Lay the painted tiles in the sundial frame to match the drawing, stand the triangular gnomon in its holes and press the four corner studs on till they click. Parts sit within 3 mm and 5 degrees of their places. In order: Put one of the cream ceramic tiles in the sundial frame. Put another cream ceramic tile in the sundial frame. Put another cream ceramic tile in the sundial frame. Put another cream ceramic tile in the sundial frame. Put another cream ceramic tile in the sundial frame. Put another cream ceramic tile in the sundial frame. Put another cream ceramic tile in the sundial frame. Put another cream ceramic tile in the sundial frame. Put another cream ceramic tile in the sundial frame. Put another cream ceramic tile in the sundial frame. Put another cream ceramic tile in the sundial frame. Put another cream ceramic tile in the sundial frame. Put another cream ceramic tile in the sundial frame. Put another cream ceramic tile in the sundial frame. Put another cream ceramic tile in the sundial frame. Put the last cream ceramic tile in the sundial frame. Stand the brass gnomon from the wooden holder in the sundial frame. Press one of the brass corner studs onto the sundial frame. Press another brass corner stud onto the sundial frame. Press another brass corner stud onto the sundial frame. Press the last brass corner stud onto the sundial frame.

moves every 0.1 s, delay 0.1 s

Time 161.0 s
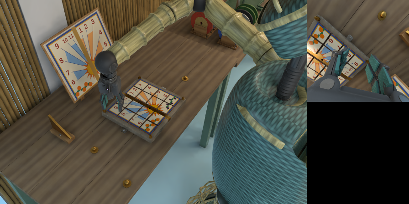C548 R456745465501600501403500523058e547664540

R457501489500541501500e470499471
R457501489501541501500e471498469
R456500489501542501500e472499468
R456500488500542501500e472502467
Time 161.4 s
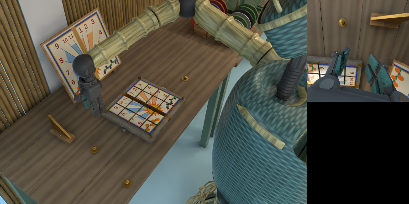C548 R437745460501600500436500577055e534663527

R456500489500542501500e473502465
R456501489501542501500e474503463
R457500489501542501500e474504461
R457500489501541501500e476507460
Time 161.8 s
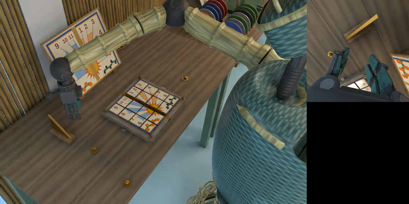C548 R417744455501600500495500600055e521664511

R461501490501537502500e478509462
R467501492501531502500
R478508495500521501500
R491520498500510501500
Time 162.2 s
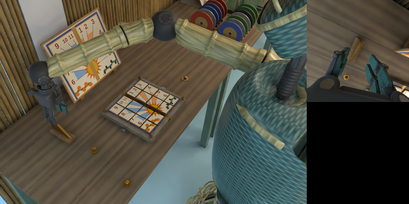C548 R400744451501600500549500587055e511668493

R499529501
R501531501e498516502
R501524500e498515502
R500511500
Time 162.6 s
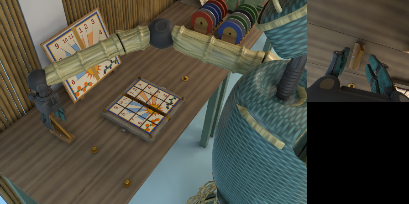C548 R398755450500600500556500583055e509674491

R500502500
hold
hold
R500510500500500500483
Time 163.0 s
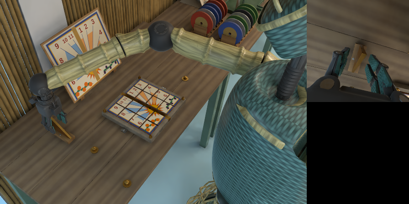C548 R398758450500600500556500583055e509676491

R501519501500500500465
R501516500
R501506501
R501501500
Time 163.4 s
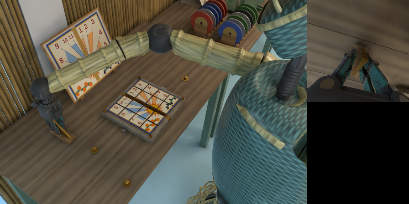C548 R398764450500600500556500583020e508678490

hold
R500500500500500500480
hold
hold
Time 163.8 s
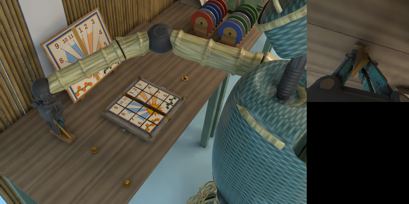C548 R398764450500600500556500583008e508679491

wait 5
R500499500
hold
hold
R500488500e500496501
R502477501e502489504
R510471505e508480513
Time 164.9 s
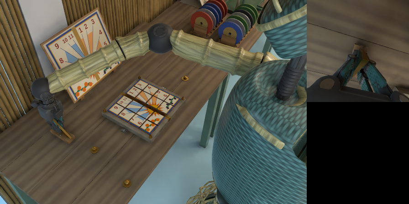C548 R398763450500600500556500583009e509678491

R521471509e513475523
R534477515e522473536
R545485520e528475544
R551492523e533478547
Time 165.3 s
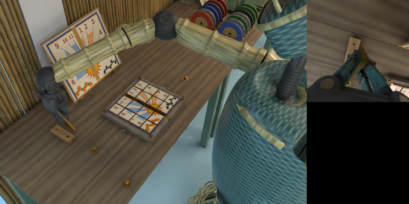C548 R407752454499600501556500583009e515668501

R552495524e534480544
R551497523e534484540
R551498522e535485537
R552499523e537485535
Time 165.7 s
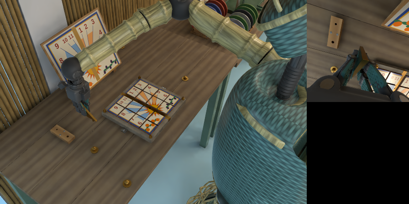C548 R429750464499600501556500583009e530658521

R552499523e538487534
R552499523e539489532
R552499523e540490530
R552499523e541491528
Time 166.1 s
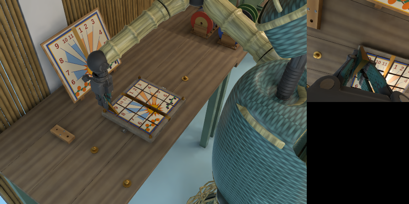C548 R451750474499600501556500583009e547652536

R551499523e542491526
R551502523e543493525
R549504522e541496522
R540508518e533500517
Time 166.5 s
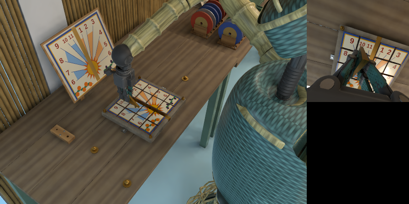C548 R473750485499600501556500583009e566649548

R530512513e522504512
R515513506e510506507
R505513501
hold
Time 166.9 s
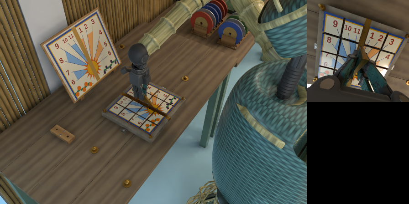C548 R486755490499600500556500583009e577650554

R500501500
hold
hold
R500500499
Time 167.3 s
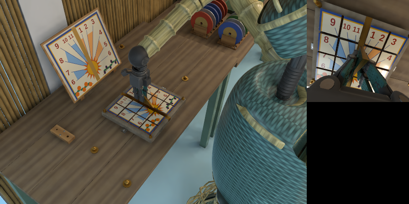C548 R486757491500600500556500583009e576651554

R500502499501500499500
R500503499
R500502499
R500504500
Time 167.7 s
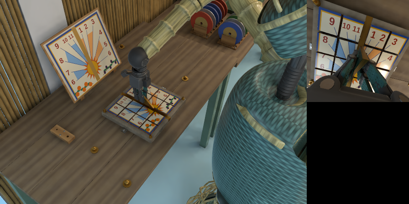C548 R486759490501600501556499583009e575651553

R500505500
hold
hold
hold
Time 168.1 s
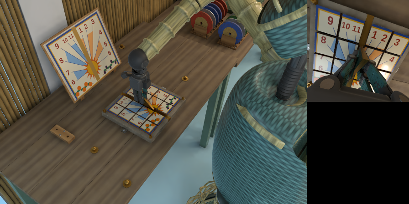C548 R486761490501600501556499583009e574652553

R500502499
R500506500500500500521
R500505500
Re501504502
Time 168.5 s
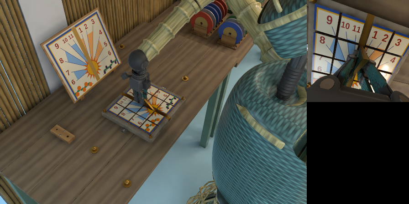C548 R486762490501600501556499583012e574652553

hold
R500497499
R500482499
R500466500e511483499
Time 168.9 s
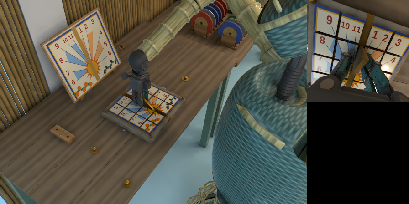C548 R486761490501600501556499583030e574653554

R500458500e513481499
R500461497500499500507e510481497
R498476485500497500500e498486493
R496492470500495500513e484494490
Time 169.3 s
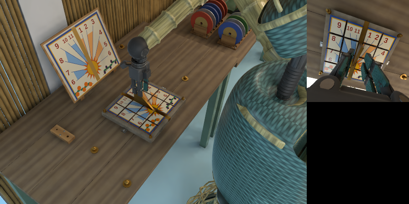C548 R486744489500600501555499583035e579644553

R495500459500493499500e474497486
R495500452500492500506e469497482
R495500450500492500500e467497480
R494499449500491500506e466497478
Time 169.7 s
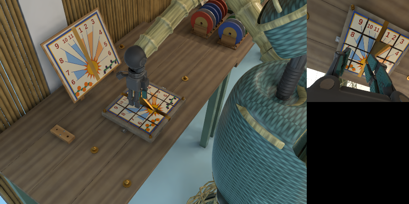C548 R484744471500600502546499589049e569642547

R494500448499491500500e466498476
R495501449499491500500e468498475
R495500449499491500500e468500474
R495499449499491500500e468502473
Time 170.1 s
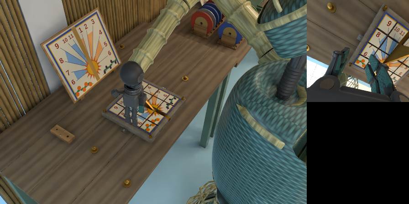C548 R482744448500600501533499594055e554641536

R494499449499492500500e468502471
R494500449500492500500e468502469
R494500449500491501500e470503469
R495501448499491501500e471503466
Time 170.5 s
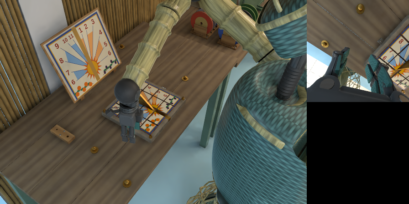C548 R480744426500600502521498598055e539641522

R495503449499491500500e471505465
R495507451499491500500e471508463
R495515453499492500500e472512465
R496523457500493501500e473517466
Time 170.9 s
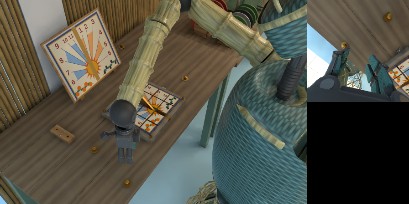C548 R477747403500600501507499600055e526643506

R497530468500495501500
R498534479499496500500
R499530490e489518489
R499522497e494514497
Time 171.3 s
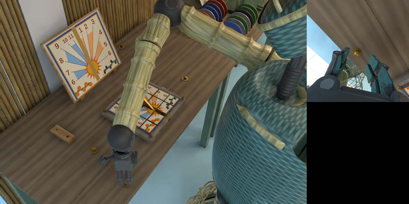C548 R476760390501600501500499600055e516651493

R500512500500500501500
hold
hold
hold
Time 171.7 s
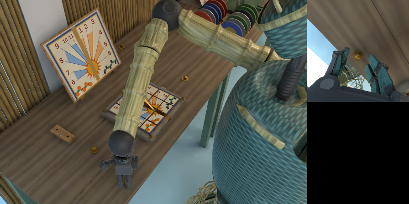C548 R476764390500600501500499600055e514654492

R500504500500500500490
R500509500500500500480
R500515500
R500518500500500500486e496512499
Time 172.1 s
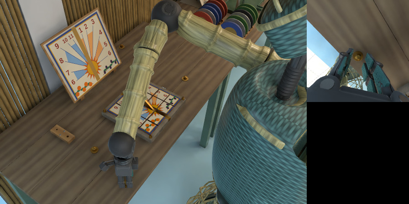C548 R476767390500600501500499600035e514655491

R500513500
R500505500
R500501500
R501500500500500500478
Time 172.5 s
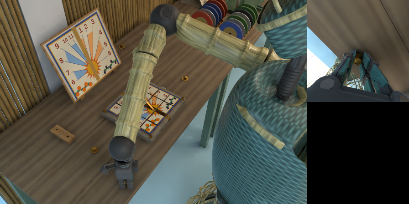C548 R476771390500600501500499600022e512658491

hold
hold
hold
hold
hold
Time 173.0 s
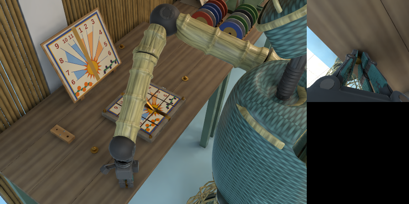C548 R476772390500600501500499600013e512658491

R500494500
R500487501
R502477505500498500500e507488508
R505469511500496500500e512485517
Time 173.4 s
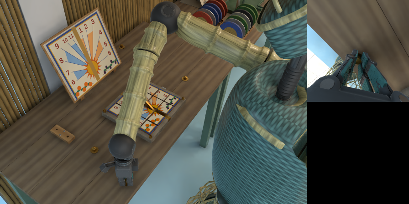C548 R476768391500600501499499600013e513656491

R511469525500492500500e519483527
R517474538500487500500e526485539
R521483546500484499500e530491545
R522491549500484499500e532495545
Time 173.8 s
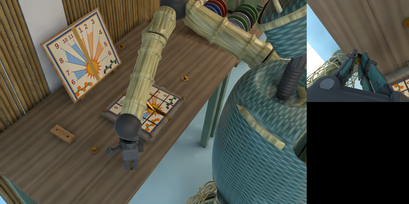C548 R482755403499600500484499599013e521649503

R522497550500483499500e533499544
R522500550501483499500e534500543
R522502550501483500500e536501541
R521503547500484500500e537503538
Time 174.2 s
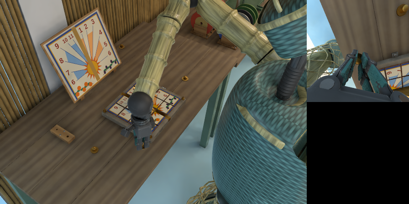C548 R491754425499600500460499591013e536648523

R518506539500487499500e531505531
R514509529501490499500e521506521
R507511516501494500500
R502510505
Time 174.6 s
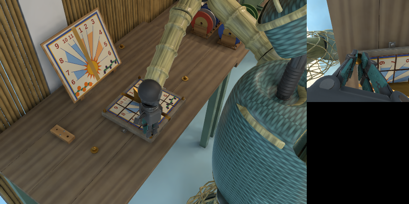C548 R498757441499600500444499583013e550650537

R500506500
hold
hold
hold
R500502500
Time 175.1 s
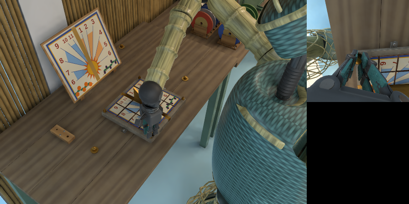C548 R499759441499600501443499582013e550651538

R500505500500500499500
R500506500
R500505500
R500506499
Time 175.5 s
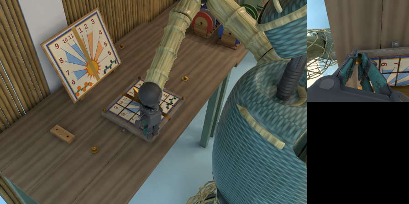C548 R499761441500600500443500582013e549652538

R500509499e497508501
R500511500
R500511500
R500511500
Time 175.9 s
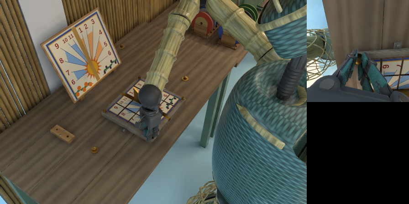C548 R498763441500600501443500582013e548654538

R500510500
R500504500
R500497500
R500496500
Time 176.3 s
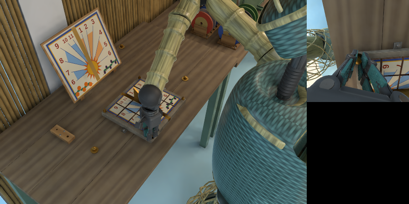C548 R498763441500600501443499582013e548654537

hold
hold
R500498500500500500510
R500499500500500500523e500503501
hold
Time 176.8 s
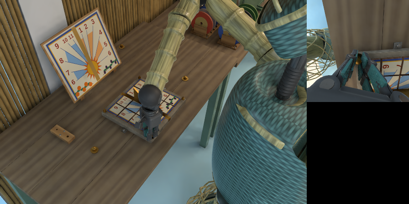C548 R498763441500600500443500582013e548653537

R500501500
hold
R500498500
R500488500
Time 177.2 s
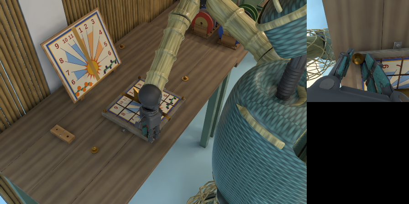C548 R498763441500600500443500582036e549654538

R498478499500501500500e506488500
R488479497500504500500e500491496
R474486494500507500505e490496490
R461494491500511500500e481500484
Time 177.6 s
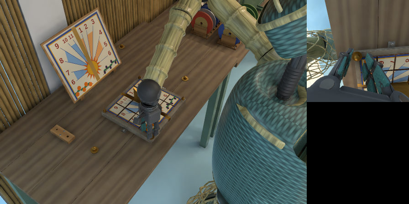C548 R496756441500600500445499584036e550650537

R454497489500513500509e476503479
R452498489500514500500e475505478
R450499489500515500505e474506476
R450500489500515501500e474507475
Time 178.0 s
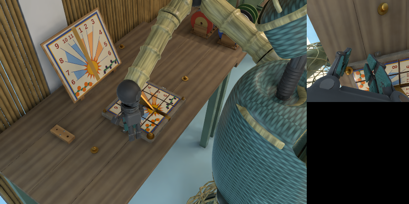C548 R478754436501600500462500592046e540651529

R450502488500514501504e475508475
R451504489500514501500e475510474
R453508490501514501500e476511473
R457513491501513501500e477514474
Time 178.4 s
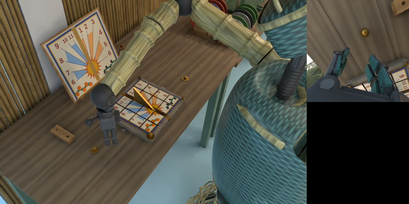C548 R456754431501600500483500599055e529655517

R464518492500511501500e480517478
R478520495500506501500e487515486
R490518498500503502500e493511493
R497511499
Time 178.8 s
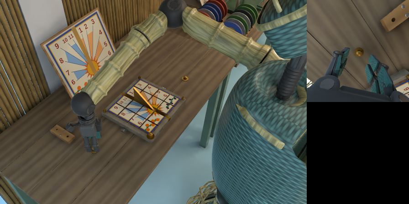C548 R440761428501600500498500600055e520662508

hold
hold
R500503502500500500490
R500507503500500500480
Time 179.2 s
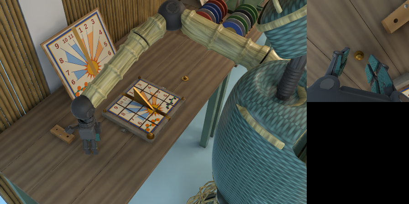C548 R439764428500600500500500600055e519664507

R500514502
R500517501500500500480e496512499
R500513500
R500506500
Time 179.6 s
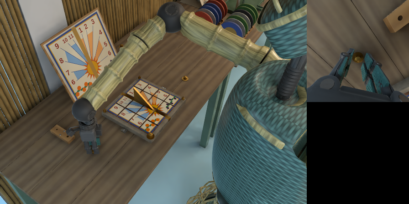C548 R439770429500600500499500600024e518667507

hold
hold
R500500500500500500478
hold
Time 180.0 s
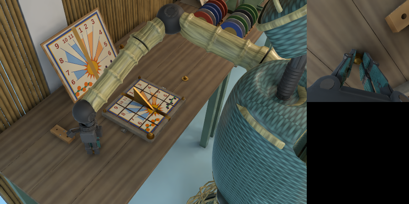C548 R439771429500600500500500600022e518668507

hold
hold
hold
hold
R500494500
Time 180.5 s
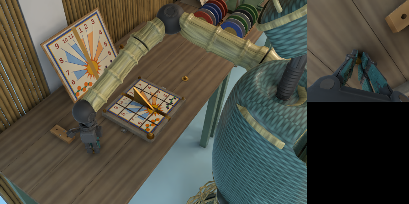C548 R439771429500600500500500600013e518668507

R501487500
R501478503500501500500
R501471509500503500500e509484508
R503469523500508500500e515483516
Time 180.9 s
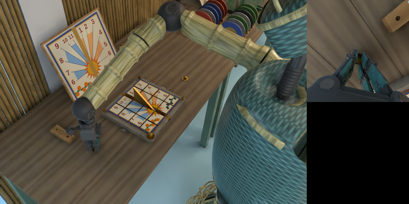C548 R439766429500600500500500600013e519664508

R505473535500513500500e520483522
R506481544500515500500e523486526
R506490547500516499500e522492526
R506497548500517499500e522494525
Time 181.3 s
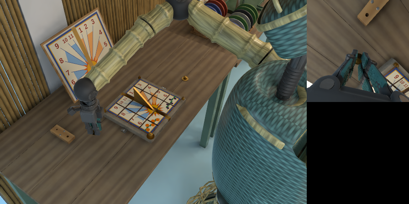C548 R441754443499600500517500599013e528657517

R506499549500518500500e522493523
R507501548500517500500e522497523
R507503546500516500500e520499521
R505506538500514500500e515501516
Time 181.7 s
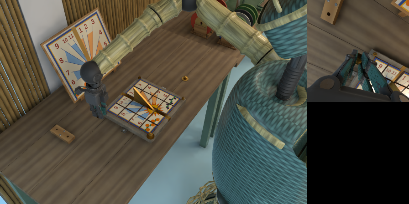C548 R444754464500600500542500591013e538654528

R503508528501510500500e510503511
R502510515501505500500
R501509504
R500505500
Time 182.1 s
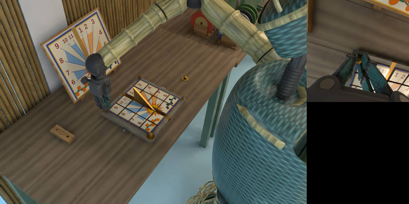C548 R445757477500600500556500583013e543656533

R500502499
hold
hold
R500502499
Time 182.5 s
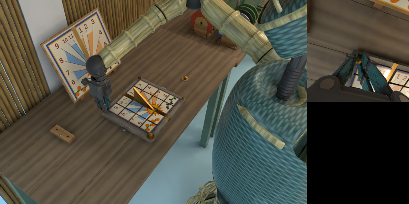C548 R445759477500600500556500583013e542656533

R500505499
R501506499
R500505500
R500506500
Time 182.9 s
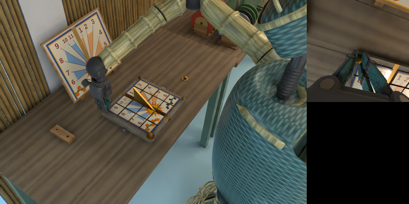C548 R446761477500600501556500583013e542657533

R500508499
R500510499
R500511500e498509501
R501511500
